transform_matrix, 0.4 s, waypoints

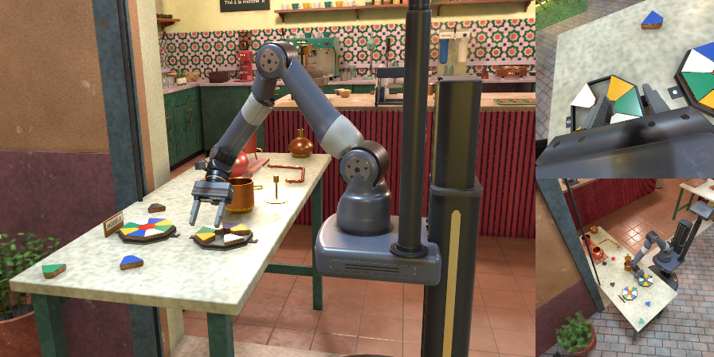R 493 74 850, 3 73 -68, 100 -3 1, 64. Base. Camera -37 1315 1337, 26 -93 -26, -97 -26 -3
matrix: 0.010 1.000 0.027 0.493 0.683 -0.027 0.730 0.074 0.730 0.011 -0.683 0.850; gripper: 0.064
base: 0.000 0.000 0.000

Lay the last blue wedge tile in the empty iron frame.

matrix: 0.107 0.959 0.262 0.515 0.636 -0.269 0.724 0.119 0.764 0.089 -0.639 0.880
